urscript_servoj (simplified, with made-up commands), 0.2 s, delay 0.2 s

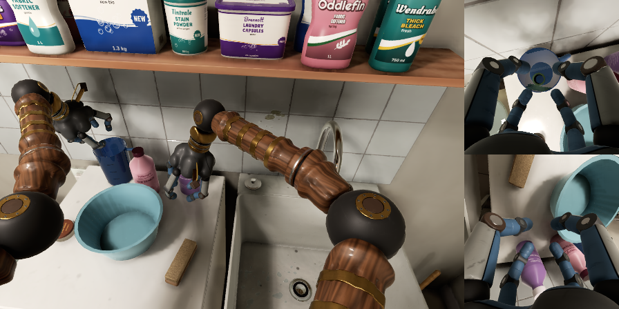R joints 37 94 -93 80 110 -76 -9, 792 -135 1111, -3 34 -94, 65 72 24, 50, tips 0 -35 179, 35 0 179, 0 35 179, -35 0 179. L joints -28 89 83 59 -60 -73 81, 1027 192 1156, 53 -16 -83, 31 -88 37, 58, tips 0 39 179, 40 0 179, 0 -39 179, -39 0 179. Torso joints 386. Camera 236 -269 1740, 75 -3 -66, -3 -100 1
right: servoj([0.6530, 1.6416, -1.6197, 1.4012, 1.9255, -1.3187, -0.1607])
right: rq_move(190)
right: set_thumb([0.000, -0.035, 0.179])
right: set_index([0.035, 0.000, 0.179])
right: set_middle([0.000, 0.035, 0.179])
right: set_ring([-0.035, 0.000, 0.179])
left: servoj([-0.4898, 1.5511, 1.4448, 1.0277, -1.0409, -1.2738, 1.4203])
left: rq_move(179)
left: set_thumb([0.000, 0.039, 0.179])
left: set_index([0.040, 0.000, 0.179])
left: set_middle([0.000, -0.039, 0.179])
left: set_ring([-0.039, 0.000, 0.179])
set_torso([0.386])

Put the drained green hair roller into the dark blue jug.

right: servoj([0.6509, 1.6415, -1.6196, 1.3979, 1.9253, -1.3193, -0.1612])
right: set_index([0.036, 0.000, 0.179])
right: set_middle([0.000, 0.036, 0.179])
left: servoj([-0.5916, 1.5571, 1.4495, 1.2621, -0.9675, -1.3096, 1.2882])
left: set_ring([-0.038, 0.000, 0.179])
